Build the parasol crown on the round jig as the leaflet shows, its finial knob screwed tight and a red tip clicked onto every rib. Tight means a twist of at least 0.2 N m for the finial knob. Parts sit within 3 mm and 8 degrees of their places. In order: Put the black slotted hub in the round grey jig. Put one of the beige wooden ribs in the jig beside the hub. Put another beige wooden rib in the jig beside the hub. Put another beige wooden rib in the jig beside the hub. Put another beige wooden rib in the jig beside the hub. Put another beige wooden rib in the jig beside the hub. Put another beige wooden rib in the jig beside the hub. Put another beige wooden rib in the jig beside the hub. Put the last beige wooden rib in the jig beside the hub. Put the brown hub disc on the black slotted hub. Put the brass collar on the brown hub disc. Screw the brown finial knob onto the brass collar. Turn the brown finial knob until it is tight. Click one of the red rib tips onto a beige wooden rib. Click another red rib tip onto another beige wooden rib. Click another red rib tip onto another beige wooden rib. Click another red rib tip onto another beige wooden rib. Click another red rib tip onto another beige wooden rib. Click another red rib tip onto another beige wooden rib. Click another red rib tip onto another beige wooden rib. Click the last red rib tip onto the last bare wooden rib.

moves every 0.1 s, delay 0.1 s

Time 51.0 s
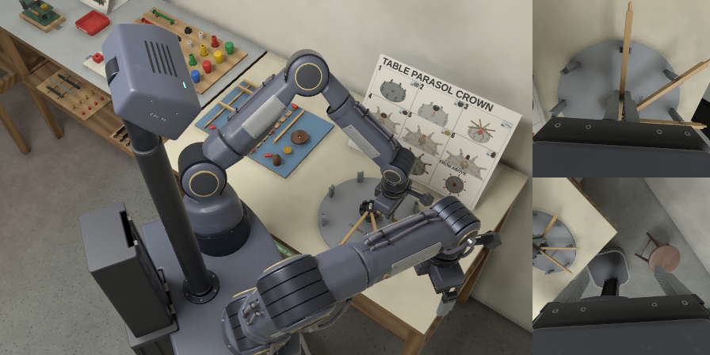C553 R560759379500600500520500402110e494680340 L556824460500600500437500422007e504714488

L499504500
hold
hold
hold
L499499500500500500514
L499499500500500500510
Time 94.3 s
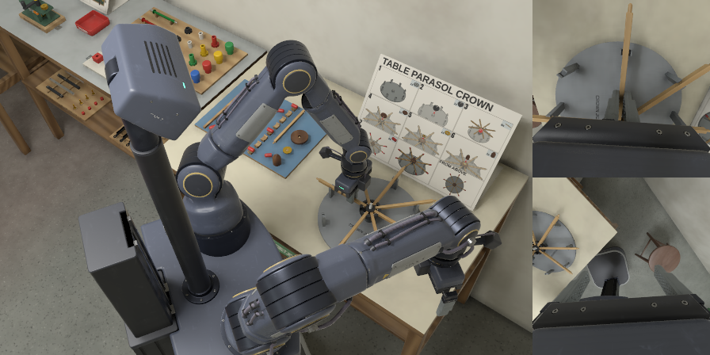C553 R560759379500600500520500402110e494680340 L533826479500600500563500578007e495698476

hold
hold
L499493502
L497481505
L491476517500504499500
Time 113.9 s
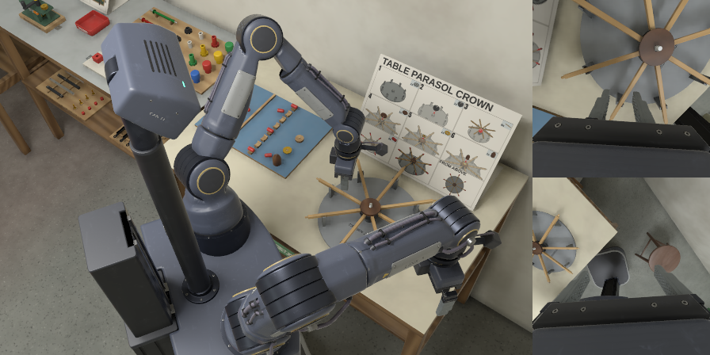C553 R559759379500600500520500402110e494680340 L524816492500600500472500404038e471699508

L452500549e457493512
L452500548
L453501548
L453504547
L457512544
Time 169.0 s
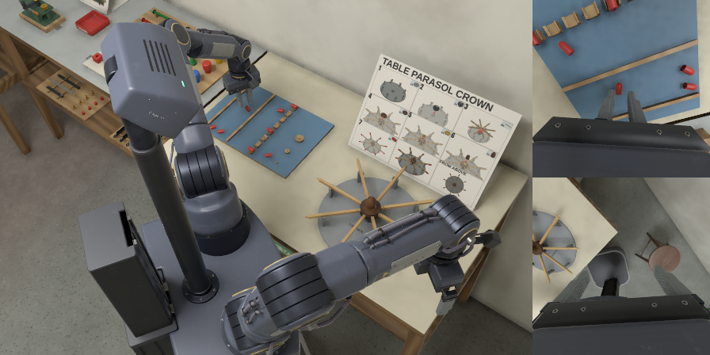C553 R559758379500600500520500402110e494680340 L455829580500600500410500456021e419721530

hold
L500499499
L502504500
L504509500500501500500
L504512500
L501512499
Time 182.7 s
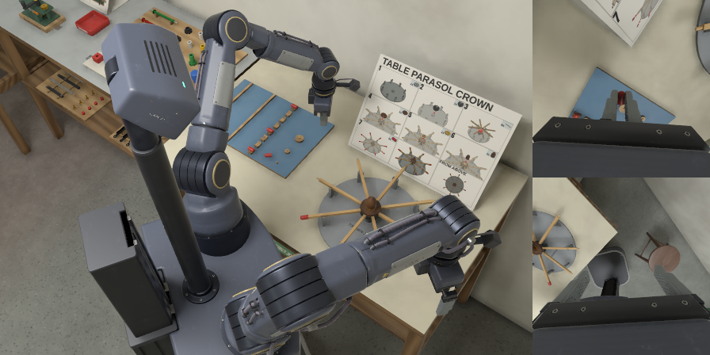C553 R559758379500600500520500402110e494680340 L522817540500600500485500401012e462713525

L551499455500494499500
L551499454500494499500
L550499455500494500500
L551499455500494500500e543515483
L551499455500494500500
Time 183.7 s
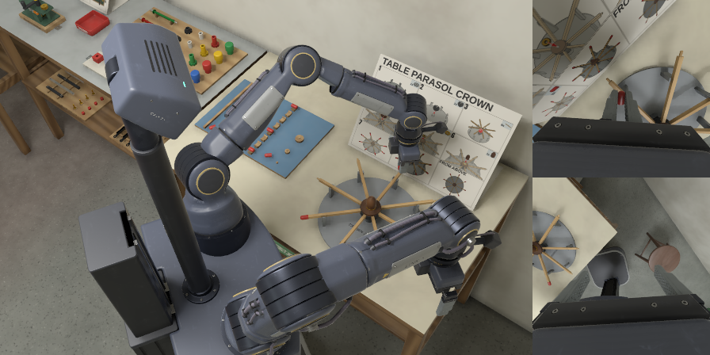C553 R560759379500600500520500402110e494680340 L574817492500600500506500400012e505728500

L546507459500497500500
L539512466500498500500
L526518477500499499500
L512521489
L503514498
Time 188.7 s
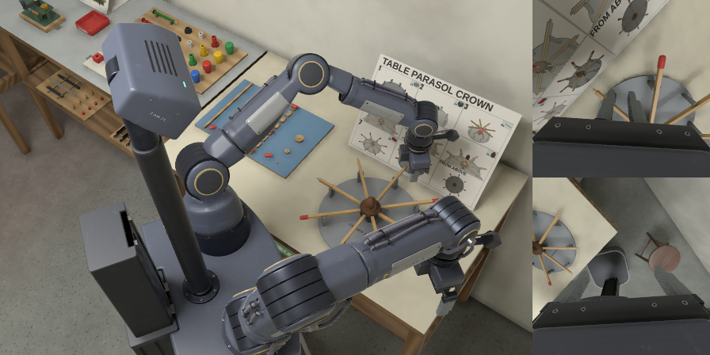C553 R559759379500600500520500402110e494680340 L570817495501600501498501400022e498723507

L452500549500512501500
L451499549500513500500
L451499548500514500500
L451499549500514500500
L452499549500513501500e460498520
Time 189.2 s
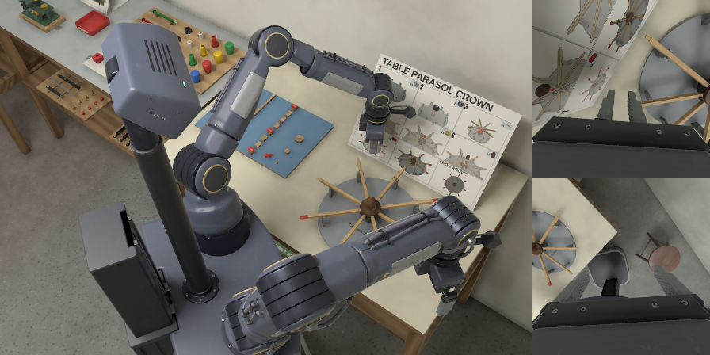C553 R559759379500600500520500402110e494680340 L547817522501600500476500403022e477717521

L452499549500513501500
L451500549500514500500
L452499548500513500500
L451499549500513500500
L452499549500512500500
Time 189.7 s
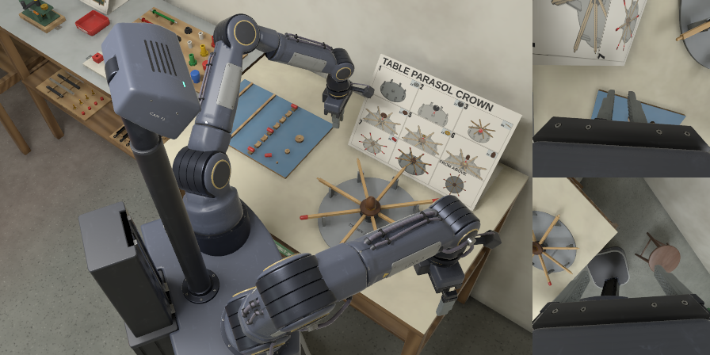C553 R559758379500600500520500402110e494680340 L523817548500600500453500412022e457717529

L453501548500511500500e469509510
L453503547501510500500e472512510
L456508543501508501500e477514509
L461513539501506501500
L475518525500504500500
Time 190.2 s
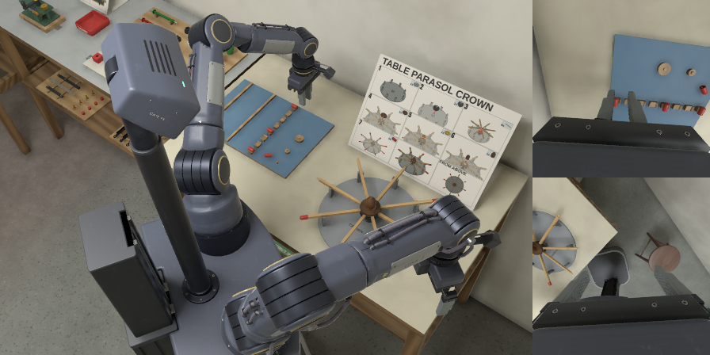C553 R559758379500600500520500402110e494680340 L500819573500600500438500421022e444723534

L486519513
L495512504
L498504500
hold
hold
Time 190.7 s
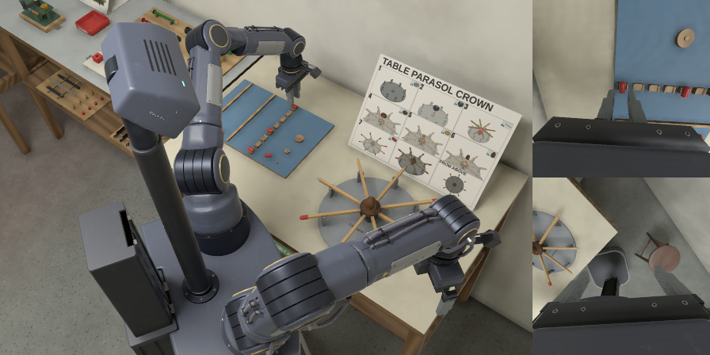C553 R559759379500600500520500402110e494680340 L495826579500600500436500423022e443727536

hold
L500499499
L501499499
L502499498
hold
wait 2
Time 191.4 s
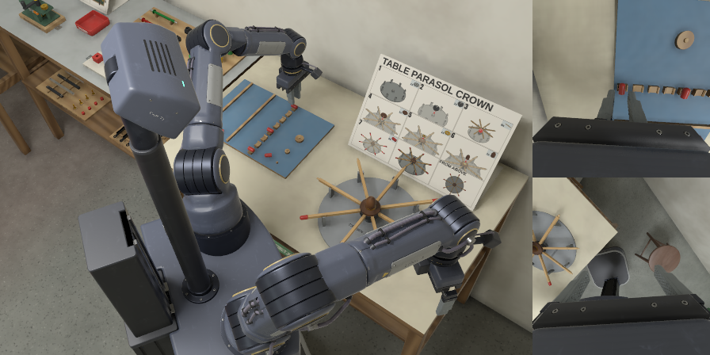C553 R559758379500600500520500402110e494680340 L495826579500600500437500423022e443727536

L499508499500499500500
L499516498
L499518498500499500500
L499513498
L499506499501499500500
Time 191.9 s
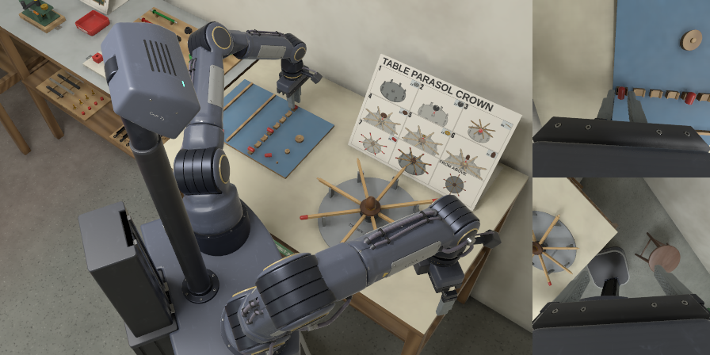C553 R559758379500600500520500402110e494680340 L495832578500600500438500422022e444731537

hold
hold
L499499499500500500479
hold
hold
hold
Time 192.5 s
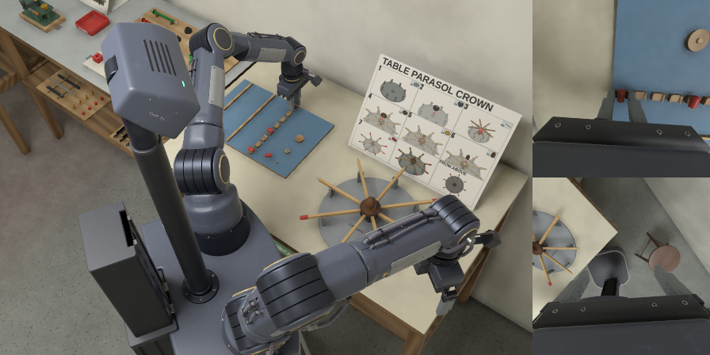C553 R559758379500600500520500402110e494680340 L495833578500600500438500421012e444731537

hold
hold
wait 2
L500485497
L501471493500501500500
L503462478500505500500
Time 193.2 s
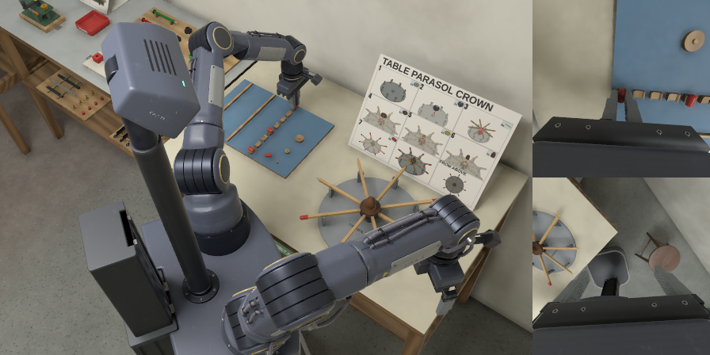C553 R559758379500600500520500402110e494680340 L495828578500600500438500422012e444727536

L506463460500509500500
L508472445500513500500e491465481
L509483437499517500500
L509493434499519500500
L511497433500521500500
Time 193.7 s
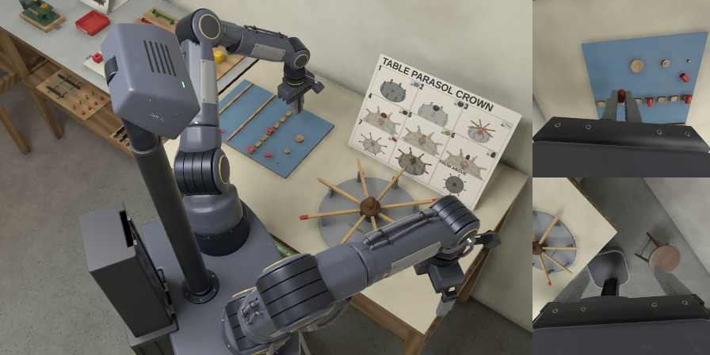C553 R559758379500600500520500402110e494680340 L498816551500600501421500439012e440710527

L511499431500522500500
L511499432499523500500
L510499434499524500500e511493494
L510500433499525500500e514496496
L510499433500525500500e519498497
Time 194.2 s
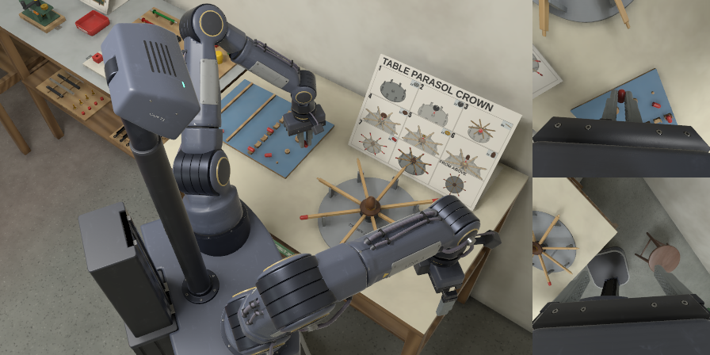C553 R559759379500600500520500402110e494680340 L503816516500600500403500477012e446704522

L510499432500526500500
L510499432500526500500
L509500434499525500500
L509500433499524500500
L510500434499523500500e546511493
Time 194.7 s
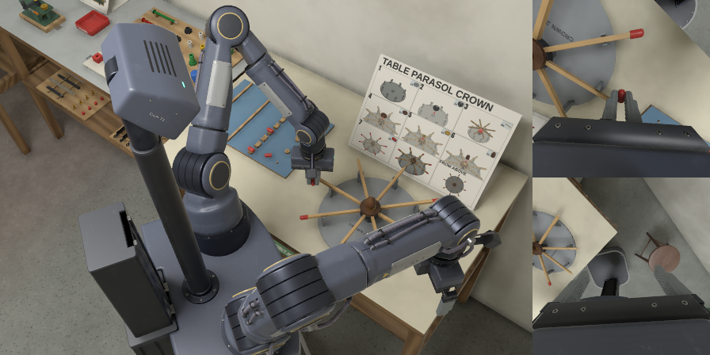C553 R559759379500600500520500402110e494680340 L507816481500600501403500523012e463705518

L510500434500522500500e551514488
L510500434500521500500e555514481
L510501434500518500500e556514473
L510503435499516500500e555516467
L508508438499514500500e552519463
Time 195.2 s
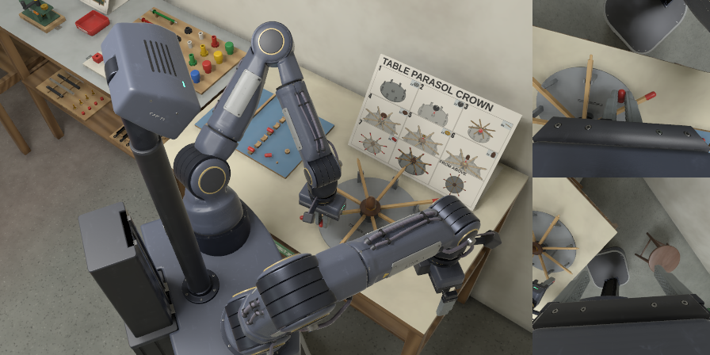C553 R560759379500600500520500402110e494680340 L511817446500600501417499555012e491712506

L507512447500510499500e545519463
L504518466500505499500
L502520484
L500514495
hold
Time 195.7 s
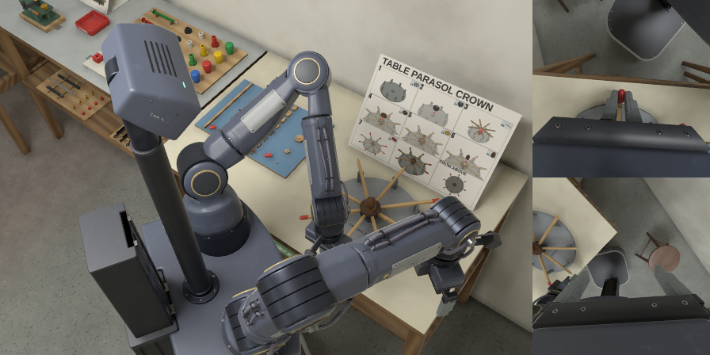C553 R560759379500600500520500402110e494680340 L513825430500600501422500563012e506721493

hold
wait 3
L499500501
L498500502
hold
hold
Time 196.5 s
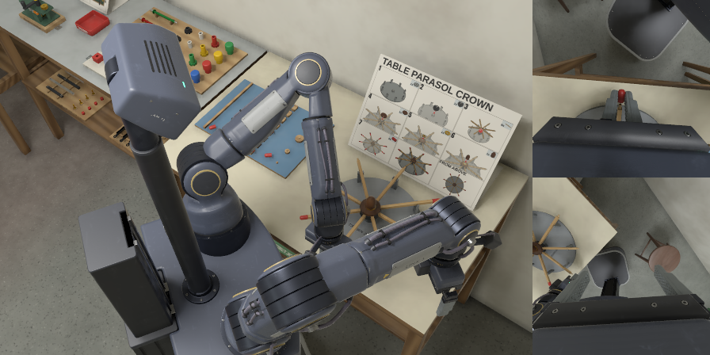C553 R560759379500600500520500402110e494680340 L513825431500600501422500563012e506720493

hold
L500499500
hold
L501499502
L502499504
L503499505
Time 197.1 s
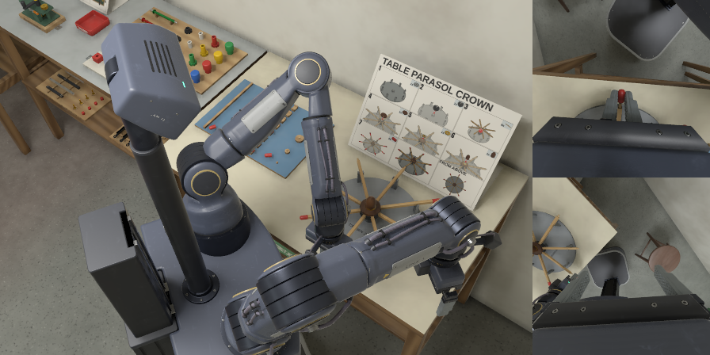C553 R560759379500600500520500402110e494680340 L514825432500600501422500563012e505720494

L503500505
L503500505
L503499505500500500500
L504499506
L504500507
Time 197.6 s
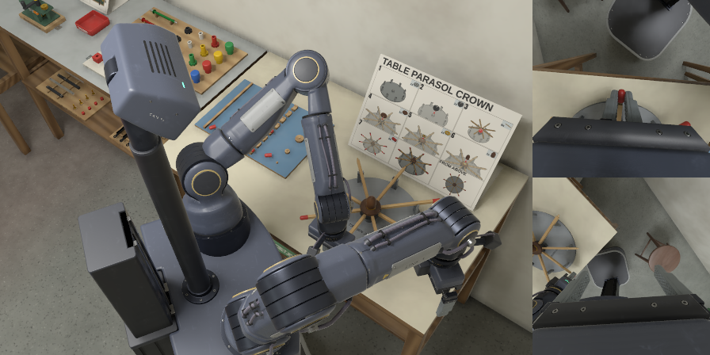C553 R559759378500600500520500402110e494680340 L515825433499600500423500563012e504721496

L504500507
hold
hold
L499500501501500499500
hold
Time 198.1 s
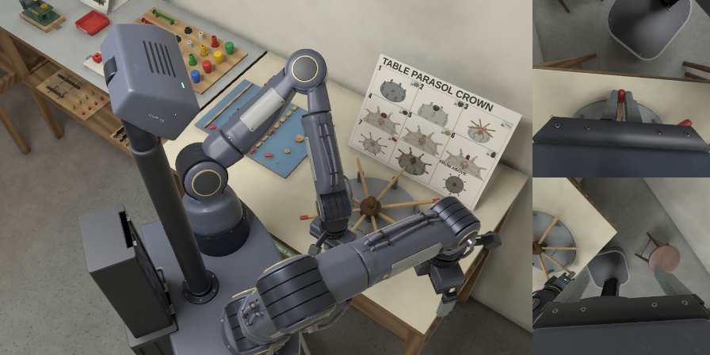C553 R560759378500600500520500402110e494680340 L516825434499600499423500563012e504721496

hold
hold
L500499501
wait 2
L499499501
L499499500501500499514
L499499500501500499509
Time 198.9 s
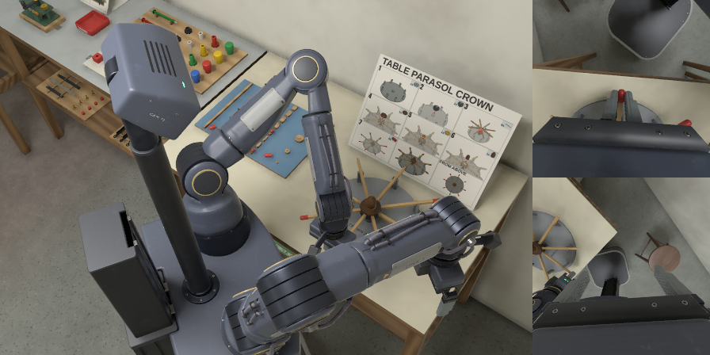C553 R560759379500600500520500402110e494680340 L516825434500600500422500563012e504720496

hold
L499500501500500500500
hold
hold
L498495502
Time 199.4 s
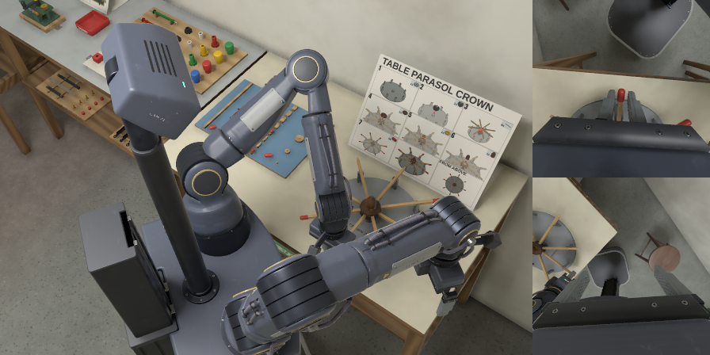C553 R560759379500600500520500402110e494680340 L516825434500600500422500563021e504720496

L496486506
L492480518500498500500
L485482537500492500500
L479489553500486500500
L476495560500481500500e446482535
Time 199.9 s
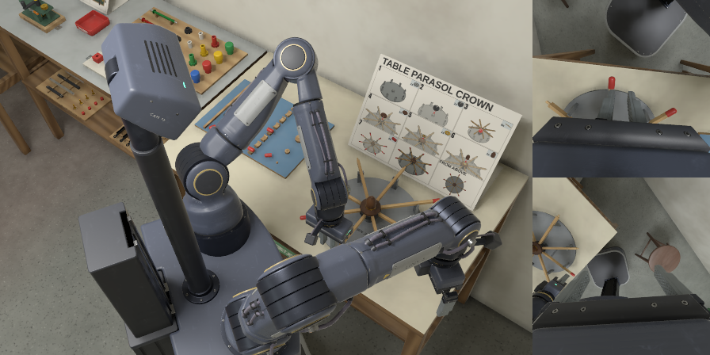C553 R560759379500600500520500402110e494680340 L512818445500600501418500557021e490711506

L475498561500478500500e443484530
L475499562500475500500e441484523
L476499562500474500500
L476500562500472500500
L476500562500470500500
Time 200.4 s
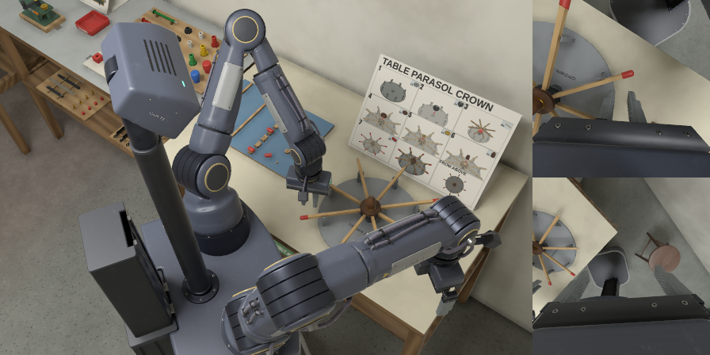C553 R559759379500600500520500402110e494680340 L501818477500600500402500518021e460703518

L476499562500470500500
L476499562501470501500
L476499561501470501500e467495497
L476499561500471500500
L476499561500472500500
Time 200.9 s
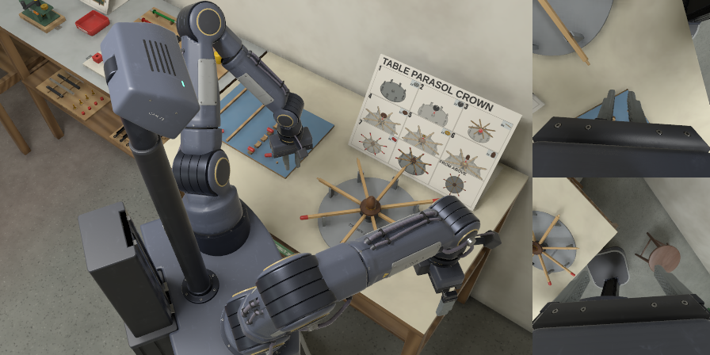C553 R560759379500600500520500402110e494680340 L490818510500600500407500464021e440698517

L476500562501474500500
L475501563501476500500
L476504561501479500500
L478509555500482500500
L482513545500487500500e491521517
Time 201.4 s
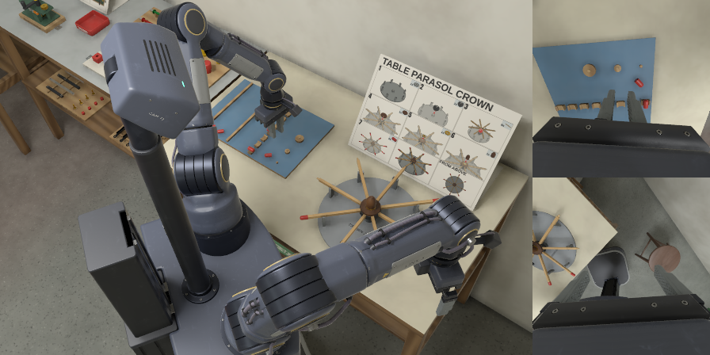C553 R559758379500600500520500402110e494680340 L479819543500600500430500428021e432702521

L488518529501493500500
L494517515
L498510504
hold
hold
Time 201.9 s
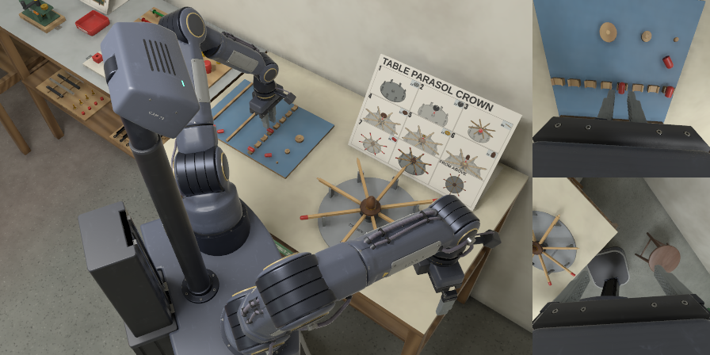C553 R559758379500600500520500402110e494680340 L475826554500600500437500422021e431709526

hold
hold
hold
L500498498
hold
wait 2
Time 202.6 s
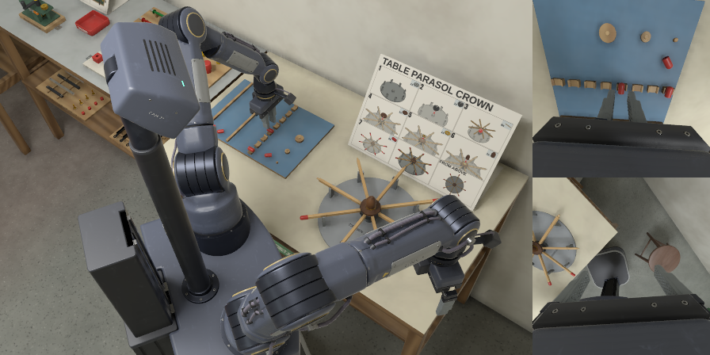C553 R559758379500600500520500402110e494680340 L475826553500600500437500422021e431708525

L500509499500499500500
L500518499
L500519499
L499514500500499500500
L499507499
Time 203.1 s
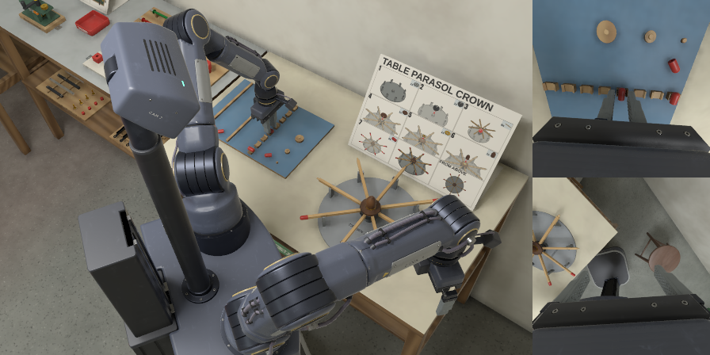C553 R559758379500600500520500402110e494680340 L475833554500600500438500421021e433713529

L499502499
hold
L500499499500500500479
L500499499
hold
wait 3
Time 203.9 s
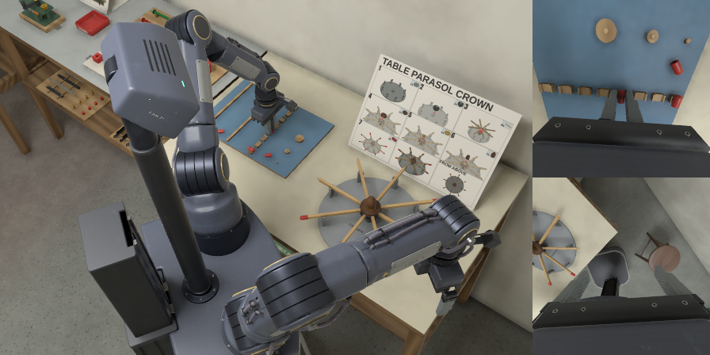C553 R559758379500600500520500402110e494680340 L475834553500600500438500421012e433713529

L499499499
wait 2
L500487498
L502474495
L509464483500502500500
L517463469500504500500
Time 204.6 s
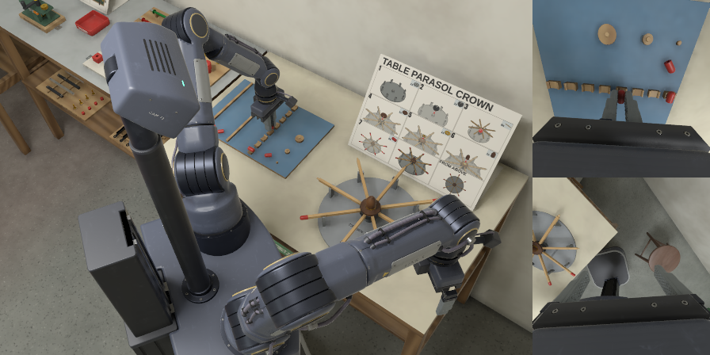C553 R559758379500600500520500402110e494680340 L477825551500600500438500422012e432707524

L526471457500506500500
L530482449500508500500e513485487
L532492445499509500500
L532497445499509500500
L533499445500510500500
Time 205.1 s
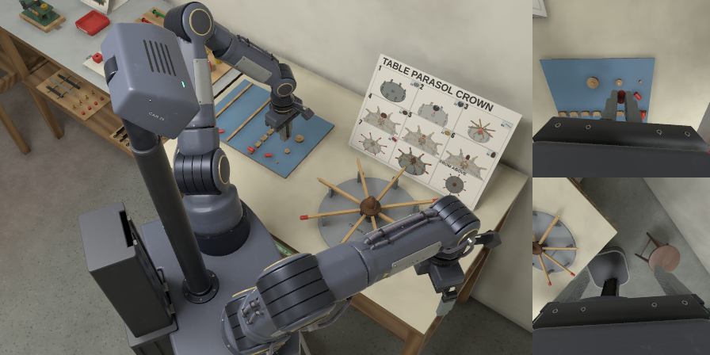C553 R559758379500600500520500402110e494680340 L491816525500600500428500431012e440699518

L533499444500511500500
L532499445499511500500
L531499445499511499500e533508502
L532500444500511499500e537510502
L532500445500512500500
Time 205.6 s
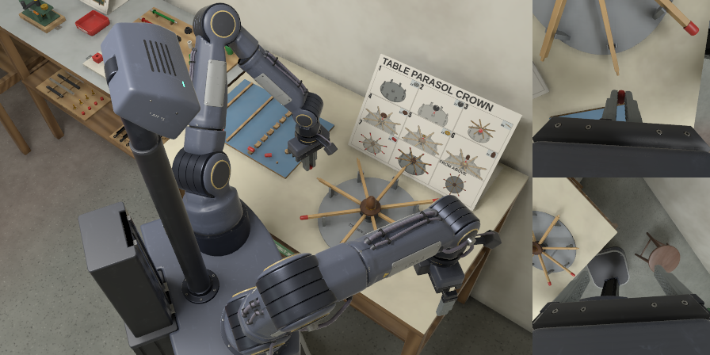C553 R559758379500600500520500402110e494680340 L507816496500600500415500447012e457701517

L533500445500512500500
L532499445500512500500
L533499444499512500500
L533499444499511499500
L532499445500511499500e546517479
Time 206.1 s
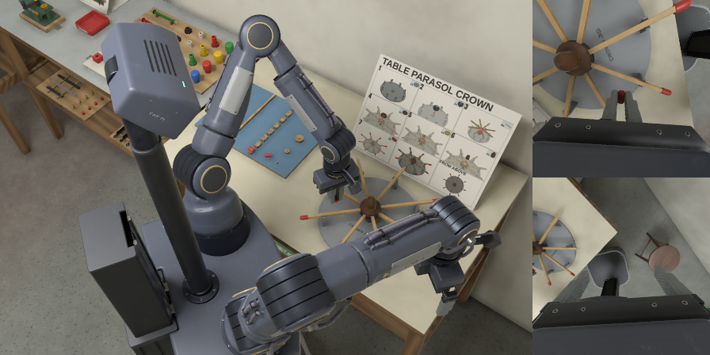C553 R560759379500600500520500402110e494680340 L524816467500600500406500466012e482708510

L532499445500511500500
L532500446500510500500
L532500445500509499500
L532501444500508499500
L532503445499508499500e536522463
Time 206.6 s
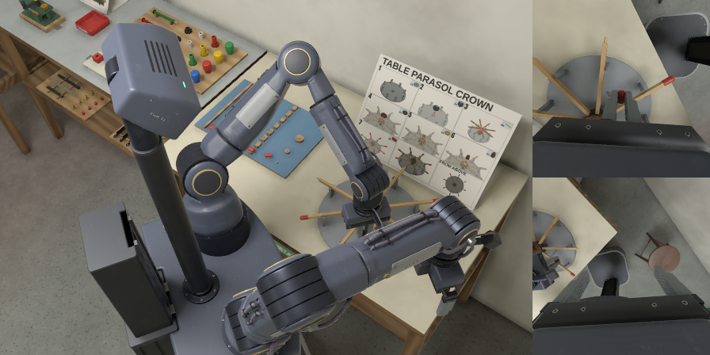C553 R560759379500600500520500402110e494680340 L540817438500600501402500483012e503716493

L529508451499506500500e532525465
L524514459500504500500e527525467
L515518475500502499500
L507519488
L501512497
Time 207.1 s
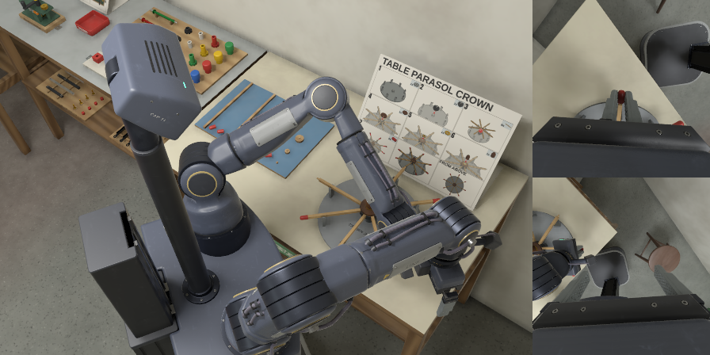C553 R560759378500600500520500402110e494680340 L550824419500600500401500489012e515727478

L499504500
L499500501
hold
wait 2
L498499502
hold
